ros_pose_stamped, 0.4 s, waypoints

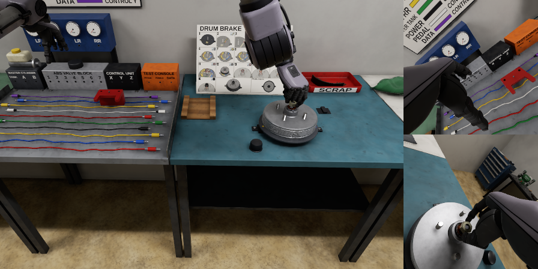R 236 -517 125, 0 0 -100, -80 -60 0, 13, tips 15 26 124, 22 63 126, 5 45 63, -12 42 56, -28 41 50. L 335 328 260, 0 0 -100, -100 0 0, 96, tips 15 12 123, 26 -105 124, 5 -106 125, -16 -106 122, -40 -102 103. Base. Camera -586 -227 635, 78 3 -63, 3 -100 -1
right_pose: {position: {x: 0.2359, y: -0.5172, z: 0.1250}, orientation: {x: 0.893, y: -0.450, z: 0.001, w: 0.001}}
right_gripper: {position: 0.0130}
right_thumb: {thumb_x: 0.0148, thumb_y: 0.0261, thumb_z: 0.1243}
right_index: {index_x: 0.0219, index_y: 0.0634, index_z: 0.1255}
right_middle: {middle_x: 0.0050, middle_y: 0.0447, middle_z: 0.0632}
right_ring: {ring_x: -0.0117, ring_y: 0.0424, ring_z: 0.0562}
right_little: {little_x: -0.0278, little_y: 0.0406, little_z: 0.0504}
left_pose: {position: {x: 0.3348, y: 0.3275, z: 0.2604}, orientation: {x: 0.707, y: -0.707, z: 0.000, w: 0.000}}
left_gripper: {position: 0.0960}
left_thumb: {thumb_x: 0.0150, thumb_y: 0.0120, thumb_z: 0.1231}
left_index: {index_x: 0.0259, index_y: -0.1054, index_z: 0.1244}
left_middle: {middle_x: 0.0050, middle_y: -0.1062, middle_z: 0.1253}
left_ring: {ring_x: -0.0161, ring_y: -0.1063, ring_z: 0.1217}
left_little: {little_x: -0.0397, little_y: -0.1020, little_z: 0.1032}
base: {forward: 0.0000, left: 0.0000, turn_left: 0.000}

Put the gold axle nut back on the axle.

right_pose: {position: {x: 0.2359, y: -0.5209, z: 0.1248}, orientation: {x: 0.999, y: -0.036, z: 0.003, w: 0.001}}
right_gripper: {position: 0.0221}
right_thumb: {thumb_x: 0.0148, thumb_y: 0.0216, thumb_z: 0.1243}
right_index: {index_x: 0.0230, index_y: 0.0728, index_z: 0.1254}
right_middle: {middle_x: 0.0050, middle_y: 0.0444, middle_z: 0.0701}
right_ring: {ring_x: -0.0117, ring_y: 0.0404, ring_z: 0.0622}
right_little: {little_x: -0.0268, little_y: 0.0376, little_z: 0.0554}
left_pose: {position: {x: 0.3347, y: 0.3277, z: 0.2604}, orientation: {x: 0.707, y: -0.707, z: 0.000, w: 0.000}}
base: {forward: 0.0001, left: 0.0001, turn_left: 0.000}
